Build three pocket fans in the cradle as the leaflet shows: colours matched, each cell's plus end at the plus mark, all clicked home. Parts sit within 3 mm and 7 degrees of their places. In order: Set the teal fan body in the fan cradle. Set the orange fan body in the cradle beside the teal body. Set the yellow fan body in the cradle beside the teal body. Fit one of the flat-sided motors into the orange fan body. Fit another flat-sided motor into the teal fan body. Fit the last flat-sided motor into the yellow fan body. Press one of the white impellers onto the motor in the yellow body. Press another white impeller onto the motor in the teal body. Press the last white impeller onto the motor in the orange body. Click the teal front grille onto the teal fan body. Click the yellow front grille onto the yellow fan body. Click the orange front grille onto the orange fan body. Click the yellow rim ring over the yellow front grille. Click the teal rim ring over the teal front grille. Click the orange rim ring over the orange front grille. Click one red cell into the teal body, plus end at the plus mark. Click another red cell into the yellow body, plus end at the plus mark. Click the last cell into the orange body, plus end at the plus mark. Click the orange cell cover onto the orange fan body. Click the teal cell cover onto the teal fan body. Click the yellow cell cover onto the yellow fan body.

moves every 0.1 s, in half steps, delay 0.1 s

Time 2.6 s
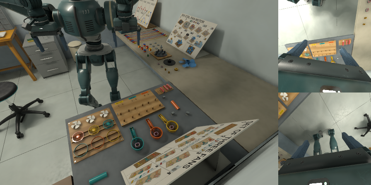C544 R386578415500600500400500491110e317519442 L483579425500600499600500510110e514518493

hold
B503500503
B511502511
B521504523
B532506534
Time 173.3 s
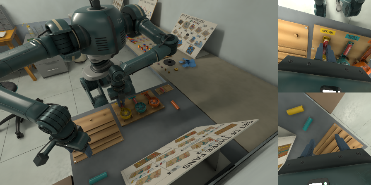C544 R441628302500600500403500525067e373559329 L472643374500600500589500545012e535573411

L500504500513504506500
L500506500512502504500
L500506500507500502500
L500504500503500501500
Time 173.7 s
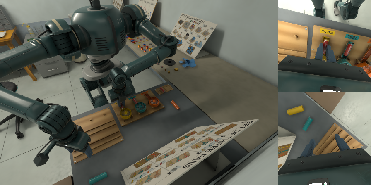C544 R441628302500600500403500525067e373559329 L472644374497600507590500544012e535574411

hold
L501504497495500497500
L499504498490500495500
L498504501490500495500
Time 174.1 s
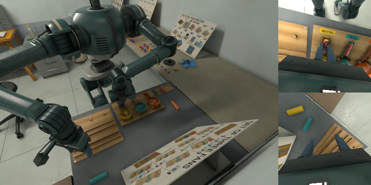C544 R441628302500600500403500525067e373559329 L472645373498600505590500544012e534575411

L499504503491500497500
hold
hold
hold
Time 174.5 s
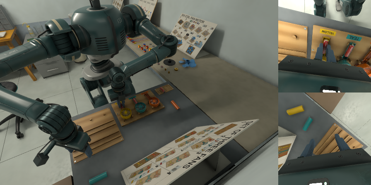C544 R441628302500600500403500525067e373559329 L472646374500600500590500544012e535574411

L500500500500500500510
L500500500500500500506
hold
hold
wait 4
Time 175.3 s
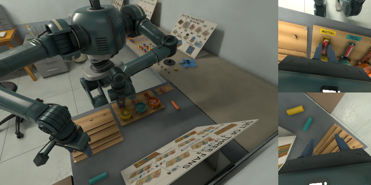C544 R441628302500600500403500525067e373559329 L472646374500600500590500544018e535574411

L500496500
L500488500
L502484499
L502488499
hold
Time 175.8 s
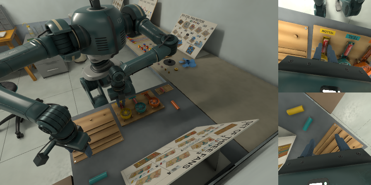C544 R441628302500600500403500525067e373559329 L472644374500600500590500544018e535573412

hold
hold
L498500501500500500490
hold
L500500500
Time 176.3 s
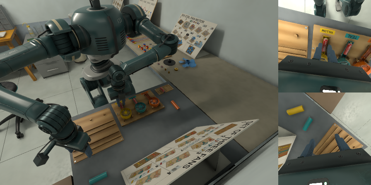C544 R441628302500600500403500525067e373559329 L472643374500600500590500544011e535572411

hold
L500502500
L498508501
L498514501
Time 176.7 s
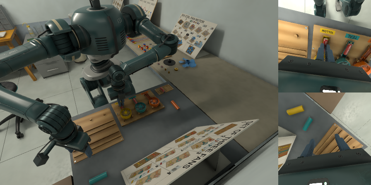C544 R441628302500600500403500525067e373559329 L472643374500600500590500544007e535572412

L500514500
L500512500
L500510500
L500508500
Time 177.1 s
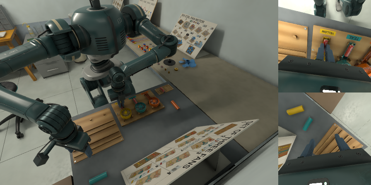C544 R441628302500600500403500525067e373559329 L471646374500600500590500544007e535574411

hold
L500502500
L500494500
L500488500
L500484500
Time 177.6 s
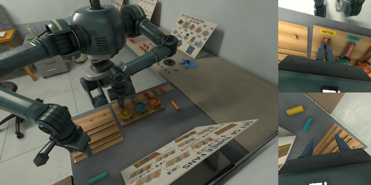C544 R441628302500600500403500525067e373559329 L471645374500600500590500543007e535574411

L500488500
L500494500
hold
hold
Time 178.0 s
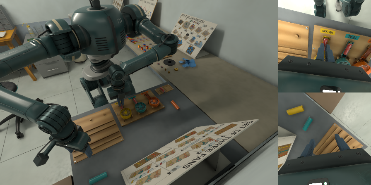C544 R441628302500600500403500525067e373559329 L471643374500600500590500544007e535572411

hold
L521500512500500500514
L544500525
L565498537
L578498544
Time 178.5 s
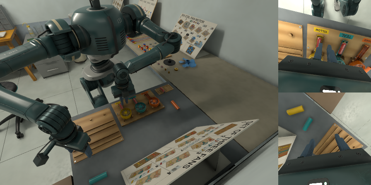C544 R441628302500600500403500525067e373559329 L478643378500600500590500544020e540572414

L586498549
L591498552
L594498553
L594498553
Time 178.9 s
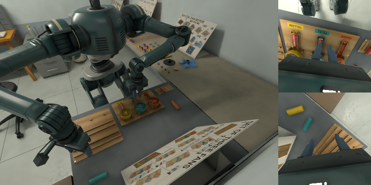C544 R441628302500600500403500525067e373559329 L500642390499600500590501544021e558568435

L592498554
L592498554
L592498554
L591500552499502498500
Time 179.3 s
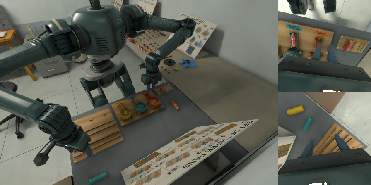C544 R441628302500600500403500525067e373559329 L517642401499600500590501543021e566566451

L578502546
L564504535
L544508523
L526510515e501496521
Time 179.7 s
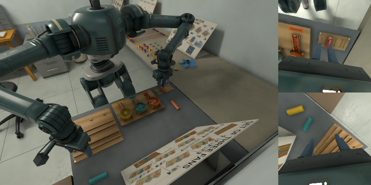C544 R441628302500600500403500525067e373559329 L534642410500600499590500543021e570564471

L513508508
hold
L500502500
hold
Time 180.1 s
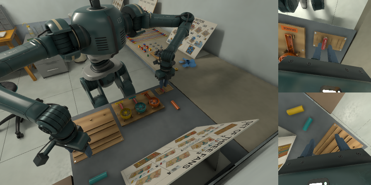C544 R441628302500600500403500525067e373558329 L536643412500600500590500543021e570564474

hold
hold
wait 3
L500510500
L499518498
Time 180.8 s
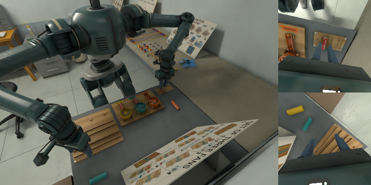C544 R441628302500600500403500525067e373558329 L536644412500600500590500543021e570564474

L499522498
L500522500
L500518500
L500512500
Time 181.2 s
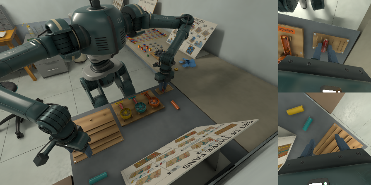C544 R441628302500600500403500525067e373558329 L536648412500600500590500543021e570566473

L500506500
L500504500
hold
hold
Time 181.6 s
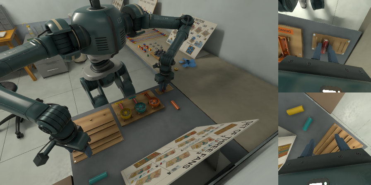C544 R441628302500600500403500525067e373558329 L536650412500600500590500543021e570567473

hold
L500498500500502500479
hold
hold
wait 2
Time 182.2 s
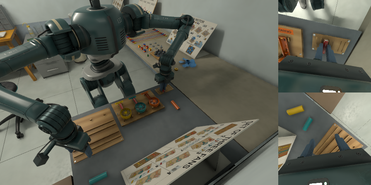C544 R441628302500600500403500525067e373558329 L536650411500600500591500542013e570567473

hold
L500488500
L499466498500498500500
L483460487
L456470468
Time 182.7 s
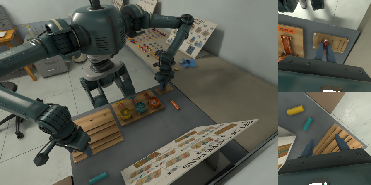C544 R441628302500600500403500525067e373558329 L536646411500600500591500542012e570565473

L432482453502498499500e492498418
L421492446503496501500e482502401
L424498449e479504410
L435502456498498501500
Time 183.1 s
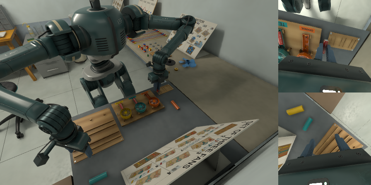C544 R441628302500600500403500525067e373559329 L523642402500600501590499544012e568565458

L451506468
L470510478
L484508489
L494506496
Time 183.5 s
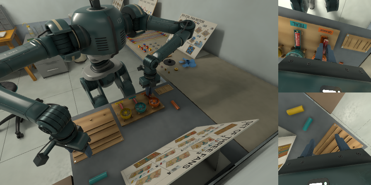C544 R441628302500600500403500525067e373559329 L512643394500600500589500545012e564567445

hold
L500502500
hold
hold
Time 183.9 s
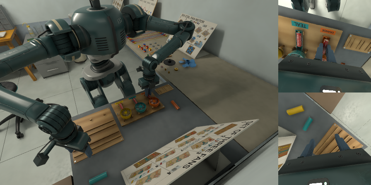C544 R441628302500600500403500525067e373559329 L511644394500600500589500545012e563567444

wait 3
L500500500500498500500
hold
hold
L500502500508500504500
L500504500513500506500
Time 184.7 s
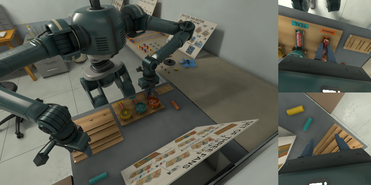C544 R441628302500600500403500525067e373559329 L511644394500600500589500546012e563567444

L499504498511500507500
L499504498508500504500
L500504500
L501504497499500498500
